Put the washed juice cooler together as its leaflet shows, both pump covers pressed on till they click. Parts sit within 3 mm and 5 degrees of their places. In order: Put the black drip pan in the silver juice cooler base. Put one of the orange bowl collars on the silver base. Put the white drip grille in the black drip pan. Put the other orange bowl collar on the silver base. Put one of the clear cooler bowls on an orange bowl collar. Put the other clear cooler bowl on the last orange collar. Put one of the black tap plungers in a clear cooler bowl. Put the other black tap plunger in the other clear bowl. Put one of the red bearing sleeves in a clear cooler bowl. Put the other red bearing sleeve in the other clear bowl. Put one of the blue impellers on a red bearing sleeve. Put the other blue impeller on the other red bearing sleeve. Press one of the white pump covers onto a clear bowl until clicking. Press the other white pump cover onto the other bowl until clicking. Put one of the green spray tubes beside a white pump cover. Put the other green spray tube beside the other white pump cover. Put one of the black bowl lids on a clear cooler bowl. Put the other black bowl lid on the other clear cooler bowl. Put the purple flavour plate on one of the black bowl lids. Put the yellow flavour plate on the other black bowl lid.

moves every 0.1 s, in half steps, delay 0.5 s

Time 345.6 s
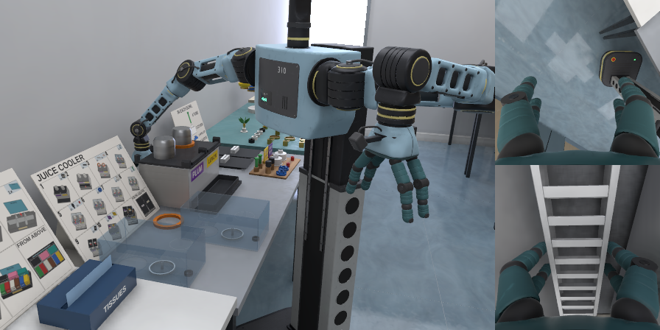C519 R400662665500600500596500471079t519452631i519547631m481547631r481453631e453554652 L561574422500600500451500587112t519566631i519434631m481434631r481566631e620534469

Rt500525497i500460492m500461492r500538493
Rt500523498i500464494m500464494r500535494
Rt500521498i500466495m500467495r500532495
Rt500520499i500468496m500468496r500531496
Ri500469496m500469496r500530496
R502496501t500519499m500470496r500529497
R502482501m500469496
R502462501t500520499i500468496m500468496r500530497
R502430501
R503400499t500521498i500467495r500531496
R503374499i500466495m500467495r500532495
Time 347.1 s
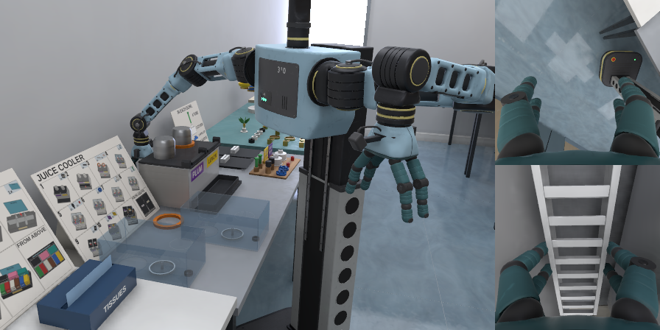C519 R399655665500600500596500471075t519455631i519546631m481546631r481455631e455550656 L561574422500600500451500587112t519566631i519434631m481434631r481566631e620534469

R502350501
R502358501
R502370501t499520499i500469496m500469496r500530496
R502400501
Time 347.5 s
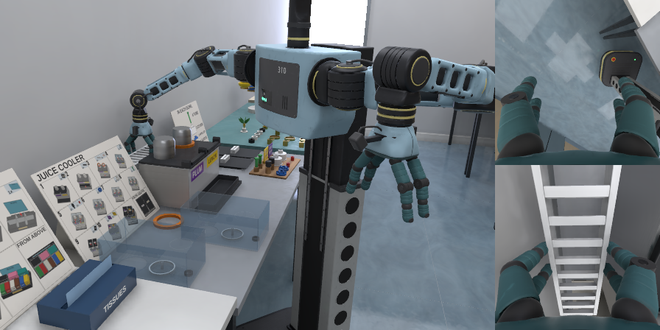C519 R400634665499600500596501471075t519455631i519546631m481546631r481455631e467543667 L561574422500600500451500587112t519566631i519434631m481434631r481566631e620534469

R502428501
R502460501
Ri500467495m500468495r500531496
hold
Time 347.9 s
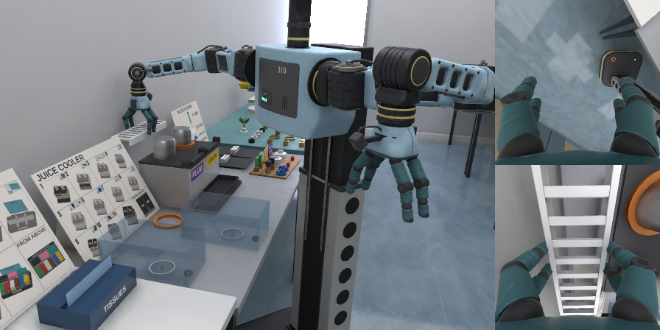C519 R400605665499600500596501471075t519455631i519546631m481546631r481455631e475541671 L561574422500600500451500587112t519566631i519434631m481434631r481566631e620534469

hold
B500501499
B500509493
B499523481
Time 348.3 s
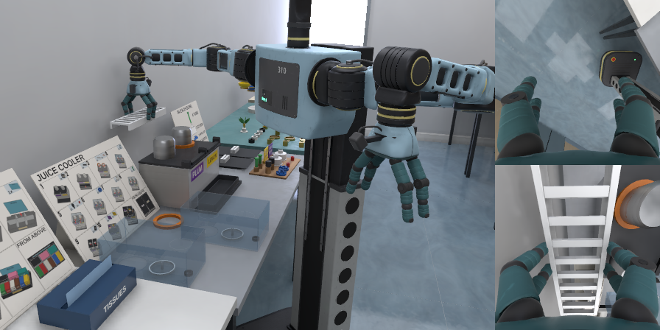C519 R400594665499600500596501471075t518455631i519546631m481546631r481455631e476540671 L561574422500600500451500587112t519566631i519434631m481434631r481566631e620534469

R505494494 B499537468
B499547459
B499552455
B499551457
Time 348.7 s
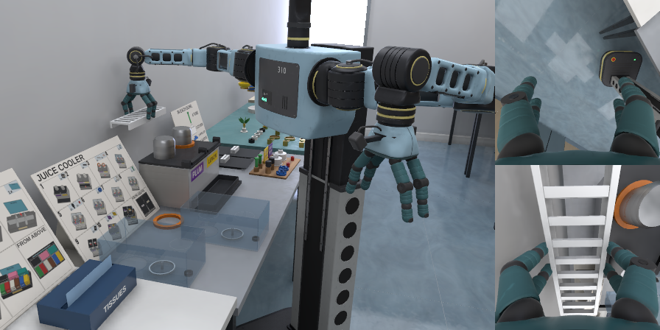C519 R400594665500600500596500471075t518455631i519545631m481546631r481455631e476540671 L561574422500600500451500587112t519566631i519434631m481434631r481566631e620534469

B499542464
B500529475
B500513488
hold
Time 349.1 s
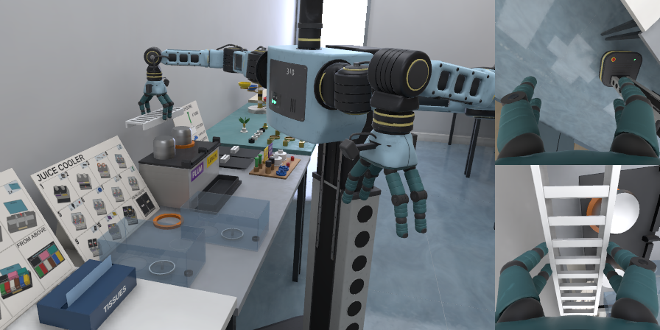C519 R419593665500600500592500461075t518455631i519545631m481546631r481455631e493540665 L555574406500600500460500592112t519566631i519434631m481434631r481566631e618534451

hold
hold
hold
hold
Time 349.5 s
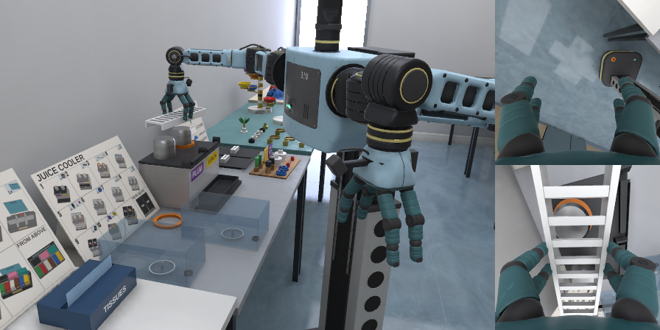C519 R438593661499600500588501453075t518455631i519545631m481546631r481455631e512540654 L548574391500600500469500595112t519566631i519434631m481434631r481566631e614534428

hold
hold
hold
hold
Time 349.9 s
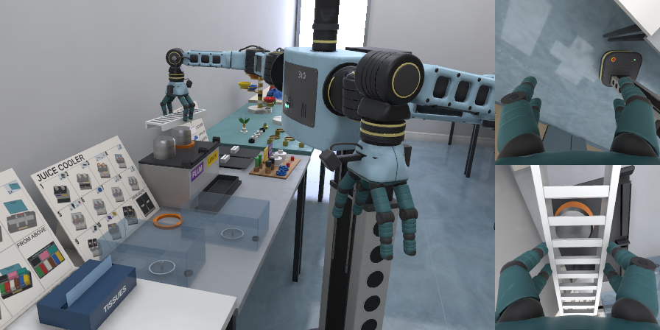C519 R437594664500600500588500453075t518455631i519545631m481546631r481455631e513540654 L547573394500600500469500595112t519566631i519434631m481434631r481566631e614534427

hold
hold
R520500494500498500500
R542504491500496500500
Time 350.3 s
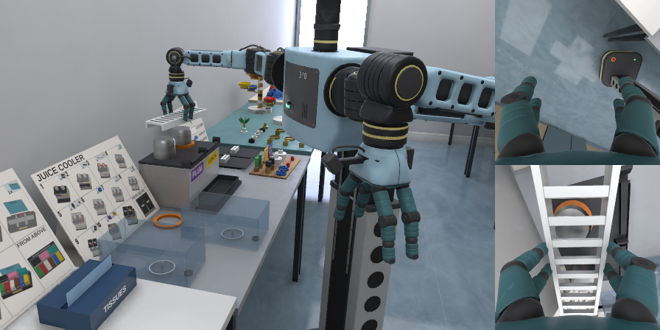C519 R437593663500600500588500453075t518455631i519545631m481546631r481455631e513540654 L548574393500600500469500595112t519566631i519434631m481434631r481566631e614534427

R579510486500492500500
R611518479500490500500
R634530472500488500500e632514500
R644542465498486499500
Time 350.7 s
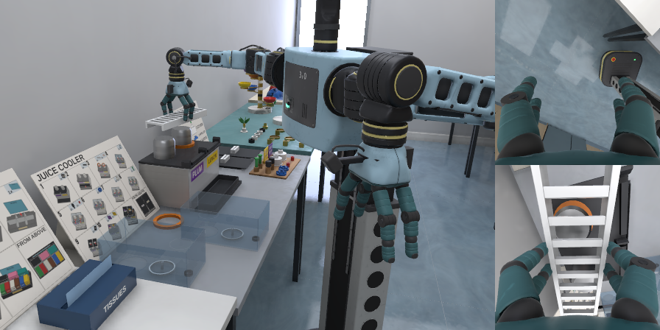C519 R437593663500600500588500453075t518455631i519545631m481546631r481455631e513540654 L548574393500600500469500595112t519566631i519434631m481434631r481566631e614534427

R646558462498486499500
R641570458496486498500e631502466
R632582458499488497500e616500459
R621594459499488497500e595474462
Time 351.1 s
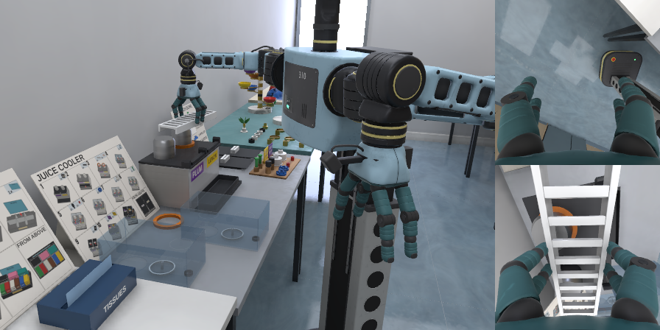C519 R451596660499600501590501457075t518455631i519545631m481546631r481455631e525541656 L548574393500600500469500595112t519566631i519434631m481434631r481566631e614534427

R594616469498490499500e540444481
R568634477t501521499i499467495r499531496e480432506
R549646481498496499500e426440527
R544648476e412474532
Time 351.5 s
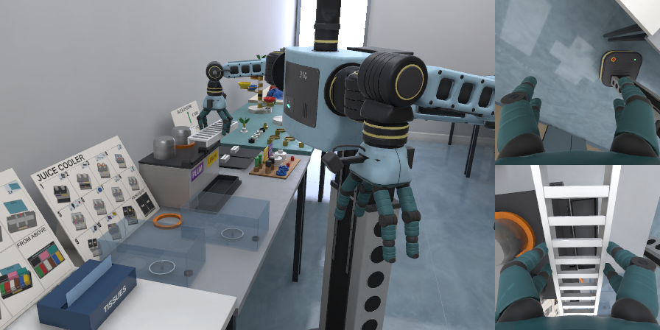C519 R473605655499600501593501464075t518455631i519545631m481546631r481455631e549542652 L548574393500600500469500595112t519566631i519434631m481434631r481566631e614534427

R552634454498498499500e429512524
R560614429500498500500m499467495r499532495e445528519
R562584414e449526514
R554560417e448524511
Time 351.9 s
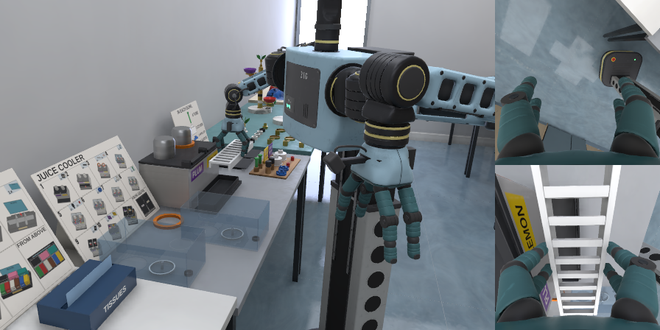C519 R491628648499600501595501470075t519455631i519545631m481546631r481455631e558535648 L548574392500600500469500595112t519566631i519434631m481434631r481566631e614534427

R535544444e452522509
R517536473e457520507
R505532494e451510506
R500526500e445504505
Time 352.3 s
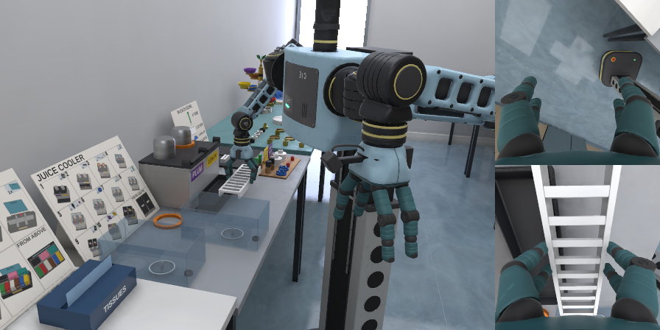C519 R499649642500600500596500470075t519455631i519546631m481546631r481455631e546534653 L548574393500600500469500595112t519566631i519434631m481434631r481566631e614534427

R500518500498498499500e454500503
hold
hold
hold
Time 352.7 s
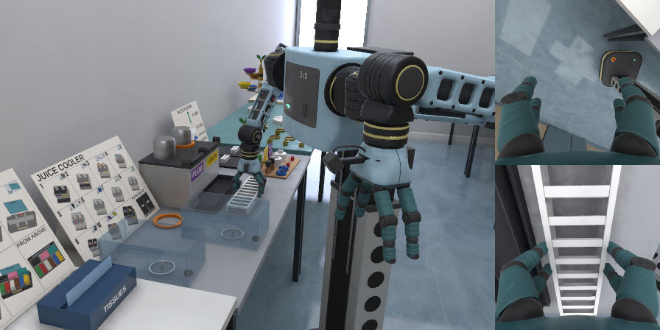C519 R506659631500600501596501471075t519455631i519546631m481546631r481455631e537538655 L548574393500600500469500595112t519566631i519434631m481434631r481566631e614534427

Rt500516500i500474498m500475498r500524498
Rt500505500i500491500m500491500r500508500
Rt500499500i500501500m500501500r500499500e494496499
Rt500497500i500503500m500503500r500497500
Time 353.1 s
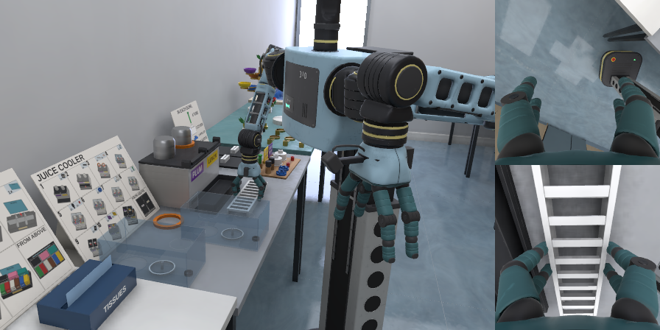C519 R506662631500600500596500472075t519455631i519546631m481546631r481455631e530539656 L548574393500600500469500595112t519566631i519434631m481434631r481566631e614534427

Rt500495500i500505500m500505500r500496500
Rt500494500i500506500m500506500r500494500
Ri500504500m500504500r500496500
Rt499498500
Rt499500500
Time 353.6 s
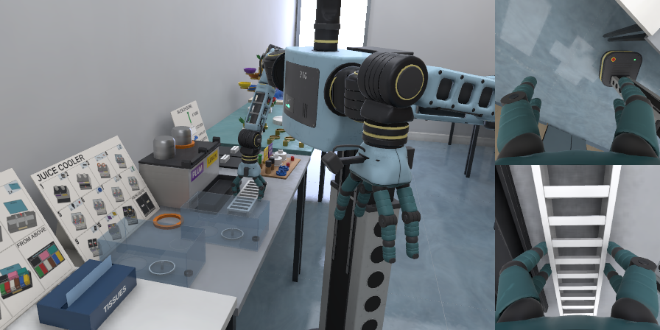C519 R506662631500600500596500472078t519453631i519547631m481547631r481453631e529539656 L548574393500600500469500595112t519566631i519434631m481434631r481566631e614534427

hold
hold
hold
hold
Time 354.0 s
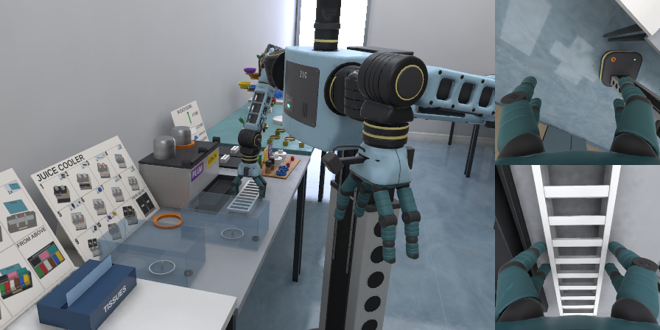C519 R506662631500600500596500472090t519447631i519552631m481553631r481448631e529539656 L548574393500600500469500595112t519566631i519434631m481434631r481566631e614534427

R499500502
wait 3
R500490500
R500474500e510478498
R500454500e519458498
R500442500e527452495
R500444500e529452494
R500456500
R499474502
R499488502
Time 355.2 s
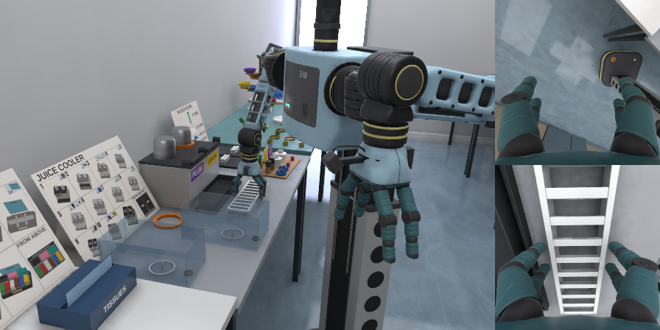C519 R506660631500600500596500472090t518447631i519553631m481553631r481448631e530537656 L548574393500600500469500595112t519566631i519434631m481434631r481566631e614534427

hold
hold
hold
B499504500
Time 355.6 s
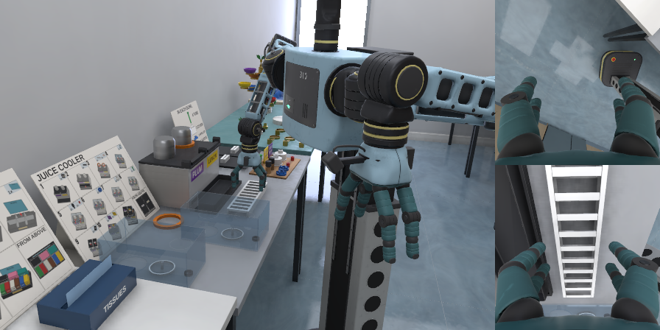C519 R506651631500600500596500472090t518447631i519553631m481553631r481448631e534529655 L548574393500600500469500595112t519566631i519434631m481434631r481566631e614534427

B495516499
B490531499
B487540498
B487541498
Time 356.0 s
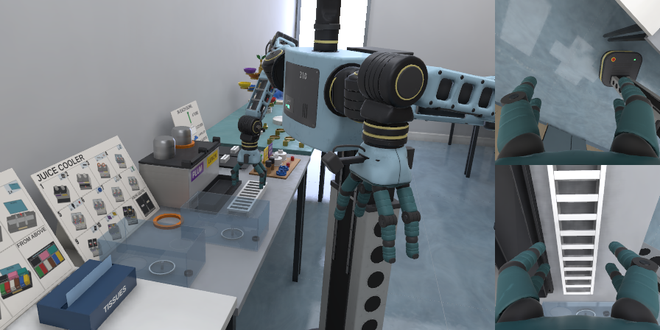C519 R506650631500600500596500472090t518447631i519553631m481553631r481448631e535528654 L548574393500600500469500595112t519566631i519434631m481434631r481566631e614534427

B489534499
B494520499
hold
hold
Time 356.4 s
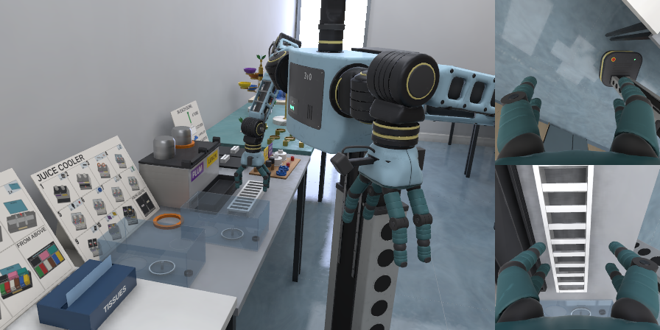C519 R511650624500600499596499472090t518447631i519553631m481553631r481448631e539528649 L552573386500600499469501595112t519566631i519434631m481434631r481566631e618534421

hold
hold
hold
hold
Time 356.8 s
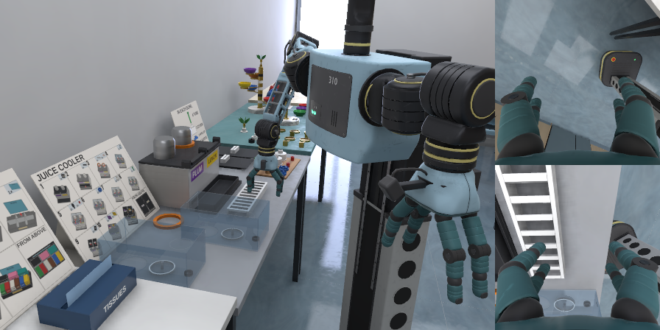C519 R520649612499600501596501471090t518447631i519553631m481553631r481448631e548528637 L561575373499600501470499595112t519566631i519434631m481434631r481566631e626534409

hold
hold
hold
hold
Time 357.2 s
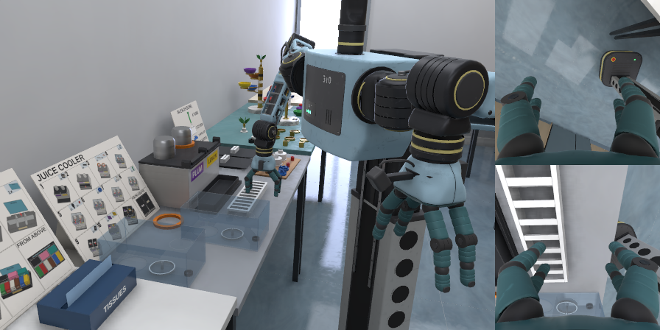C519 R519650614500600500596500471090t518447631i519553631m481553631r481448631e548528637 L559574376500600500470500595112t519566631i519434631m481434631r481566631e626534409

hold
R493498515500502500500t500507500i500493500m500493500r500507500
R482498534500506500500t500504501i500495501m500495501r500505501
R465498565500516500500t500514500i500478500m500479500r500522500
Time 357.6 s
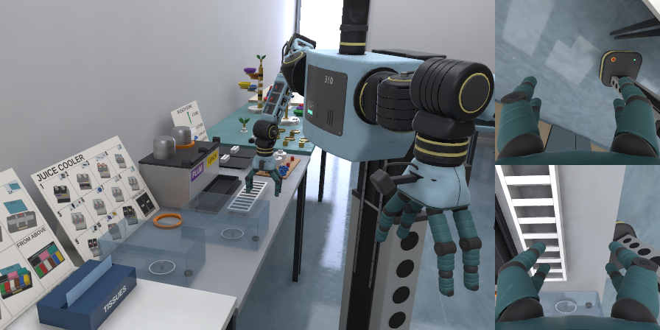C519 R519650614500600500596500471090t518447631i519553631m481553631r481448631e548528637 L559574375500600500470500595112t519566631i519434631m481434631r481566631e626534409

R453496586497530501500t500505500i500496500m500496500r500504500
R452492584497552503500t500503499i500498499m500498499r500502499
R459488565496572505500t500499500m500503499
R473486538496586505500e521502499
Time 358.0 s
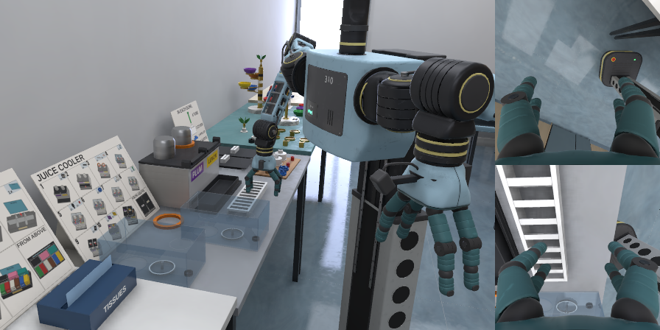C519 R519649615500600500596500471083t518451631i519550631m481550631r481451631e548528637 L559574375500600500470500595112t519566631i519434631m481434631r481566631e626534409

R484484521496590505500e528504497
R490484508497592505500e535504496
R491486505497592505500
R493486501497592505500
